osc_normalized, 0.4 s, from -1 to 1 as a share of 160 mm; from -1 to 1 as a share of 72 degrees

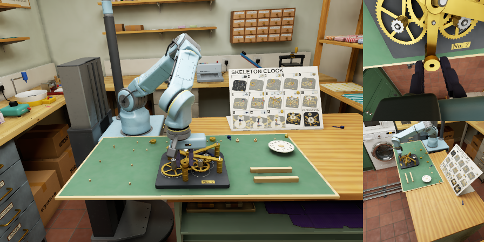R 317 -501 93, 0 1 -100, 100 7 0, 27. Base. Camera 364 -1122 482, -6 92 -38, 100 4 -5

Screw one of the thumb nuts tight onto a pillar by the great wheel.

[0.022, -0.068, -0.005, 0.000, 0.001, 0.601, -0.09, 0.000, 0.000, 0.000]
